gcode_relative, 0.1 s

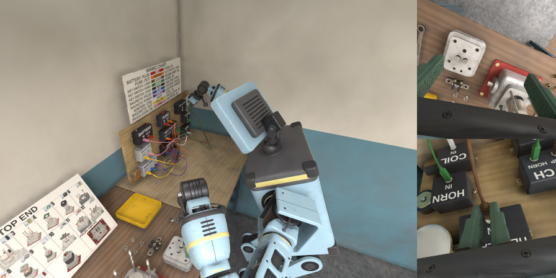R 629 -577 275, 54 -8 -84, 17 99 1, 11. L 340 336 229, 0 0 -100, -1 100 0, 110. Base. Camera 229 747 870, 15 -84 -52, -98 -20 4

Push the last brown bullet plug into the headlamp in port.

T1 G91 G1 X3.8 Y-0.8 Z-1.3 A0.0 B0.0 C0.0 S0.0
